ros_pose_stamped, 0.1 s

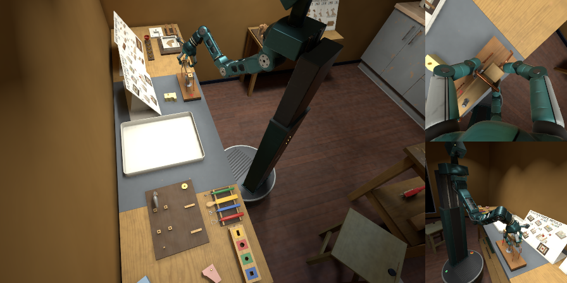R 664 20 965, 31 4 -95, -25 -96 -12, 55, tips 0 -41 153, 21 12 149, -37 21 152. Base. Camera -311 870 1863, 36 -45 -82, -73 -68 6
pose: {position: {x: 0.6637, y: 0.0200, z: 0.9651}, orientation: {x: -0.978, y: 0.135, z: -0.151, w: 0.041}}
gripper: {position: 0.0549}
thumb: {thumb_x: 0.0000, thumb_y: -0.0411, thumb_z: 0.1525}
index: {index_x: 0.0205, index_y: 0.0119, index_z: 0.1490}
middle: {middle_x: -0.0368, middle_y: 0.0213, middle_z: 0.1521}
base: {forward: 0.0000, left: 0.0000, turn_left: 0.000}

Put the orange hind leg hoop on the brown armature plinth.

pose: {position: {x: 0.6637, y: 0.0198, z: 0.9594}, orientation: {x: -0.979, y: 0.135, z: -0.150, w: 0.041}}
gripper: {position: 0.0401}
thumb: {thumb_x: -0.0010, thumb_y: -0.0298, thumb_z: 0.1502}
index: {index_x: 0.0202, index_y: 0.0122, index_z: 0.1490}
middle: {middle_x: -0.0179, middle_y: 0.0173, middle_z: 0.1473}
